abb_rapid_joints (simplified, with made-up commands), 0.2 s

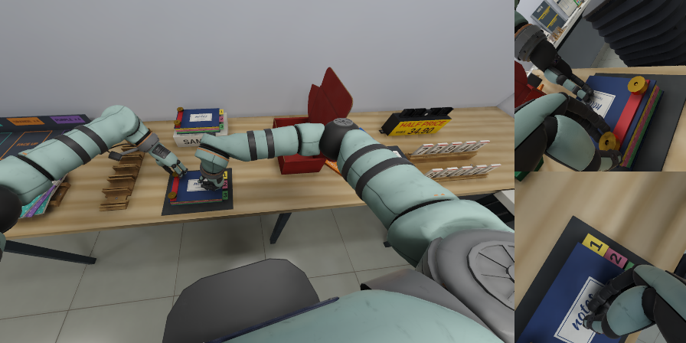R joints 78 28 -76 97 -136 84 -4, 462 62 51, 33 71 -62, -27 -56 -78, 4, tips 13 31 105, 18 48 105, 3 46 104. L joints 73 44 -68 66 146 -96 -64, 518 148 51, -1 0 -100, 54 84 0, 21, tips 13 -21 105, 18 -56 105, 4 -55 105. Torso joints 232. Base. Camera 138 -21 546, 54 -17 -82, -25 -97 4
T_ROB_R: MoveAbsJ [77.6,28.2,-75.9,96.8,-135.9,84.5,-4.3], v10, fine, tool0;
T_ROB_R: g_MoveTo 3.7;
T_ROB_R: Set_thumb [12.6,30.5,104.8];
T_ROB_R: Set_index [17.8,47.7,105.1];
T_ROB_R: Set_middle [3.4,45.8,104.2];
T_ROB_L: MoveAbsJ [73.0,43.9,-68.0,65.8,146.5,-95.9,-64.4], v10, fine, tool0;
T_ROB_L: g_MoveTo 21.4;
T_ROB_L: Set_thumb [13.4,-21.4,104.7];
T_ROB_L: Set_index [18.1,-56.1,105.1];
T_ROB_L: Set_middle [3.5,-54.6,105.2];
Set_torso [232.4];
Set_base [0.0,0.0,0.0];

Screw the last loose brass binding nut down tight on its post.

T_ROB_R: MoveAbsJ [76.8,27.8,-76.2,96.0,-136.7,83.4,-4.1], v20, fine, tool0;
T_ROB_R: g_MoveTo 17.1;
T_ROB_R: Set_thumb [12.2,30.7,104.0];
T_ROB_R: Set_index [17.8,48.5,105.5];
T_ROB_R: Set_middle [2.2,73.4,109.3];
T_ROB_L: MoveAbsJ [68.9,52.5,-67.3,80.3,133.1,-71.6,-46.7], v300, fine, tool0;
T_ROB_L: g_MoveTo 24.4;
T_ROB_L: Set_thumb [14.1,-19.9,104.6];
T_ROB_L: Set_index [18.1,-59.5,105.1];
T_ROB_L: Set_middle [3.5,-58.6,105.2];
Set_base [0.0,-0.1,0.0];
